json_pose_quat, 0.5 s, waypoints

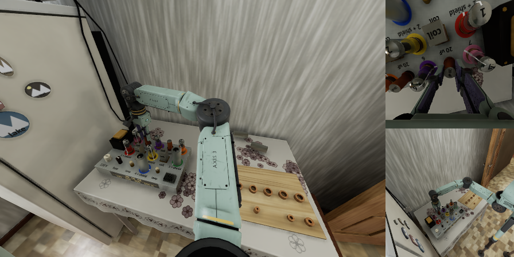R 634 437 114, 0 0 -100, 24 97 0, 23. Base. Head 20 38. Camera 236 29 566, 74 27 -61, 34 -94 0
{"arm": {"position": [0.634, 0.437, 0.114], "rotation": [0.002, 0.122, 0.993, 0.002], "gripper": 0.023}, "base": [0.000, 0.000, 0.000], "head": [0.350, 0.663]}

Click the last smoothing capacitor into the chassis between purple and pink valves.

{"arm": {"position": [0.634, 0.436, 0.099], "rotation": [0.001, 0.122, 0.993, 0.001], "gripper": 0.013}}
